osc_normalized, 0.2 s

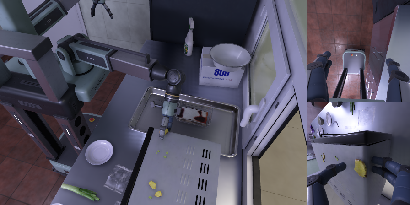R -280 -747 1052, -63 4 -77, 77 0 -63, 54, tips 0 -36 134, 12 35 134, -12 36 134. L 552 -75 1099, 0 0 -100, 0 -100 0, 126, tips 0 75 145, 12 -74 147, -12 -74 147. Camera -733 -853 1776, 64 20 -74, 28 -96 -2

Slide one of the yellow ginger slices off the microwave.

[0.028, 0.010, -0.020, 0.025, 0.004, -0.010, 0.26, 0.000, 0.031, -0.026, 0.000, -0.030, -0.024, 0.000, 0.000, 0.000, 0.000, 0.000, 0.000, 0.000, 0.000, 0.000, -1.00, 0.000, 0.000, 0.000, 0.000, 0.000, 0.000, 0.000, 0.000, 0.000]
